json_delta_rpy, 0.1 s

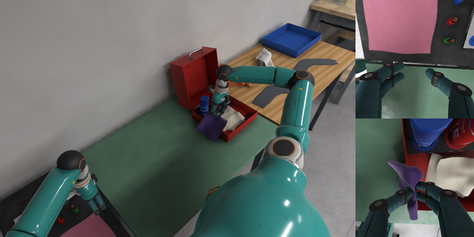R 466 -402 112, 0 8 -100, -1 -100 -8, 0, tips 0 -9 144, 12 8 145, -12 7 145. L 450 274 161, 0 0 -100, 100 0 0, 40, tips 0 29 146, 12 -28 147, -12 -28 147. Base. Camera -43 319 948, 53 -48 -70, -69 -73 -2

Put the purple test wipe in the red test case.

{"right": {"position": {"x": 0.0, "y": -13.5, "z": -7.9}, "rotation": {"roll": 0.9, "pitch": -0.1, "yaw": 0.0}}}
